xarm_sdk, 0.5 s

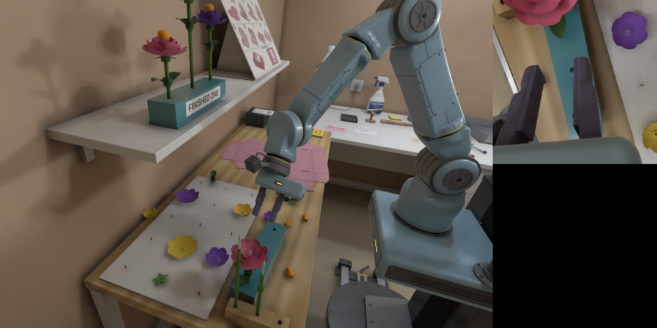R 487 318 165, 12 62 -78, 99 -15 3, 27. Base. Camera 390 753 535, 25 -83 -50, -95 -32 6
arm.set_servo_cartesian([487.4, 318.3, 165.2, 177.7, -38.8, 82.9])
arm.set_gripper_position(323)
base.move(0.0, 0.0, 0.0)

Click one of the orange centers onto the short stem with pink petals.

arm.set_servo_cartesian([467.1, 230.2, 118.9, 179.1, -17.6, 79.3])
arm.set_gripper_position(287)
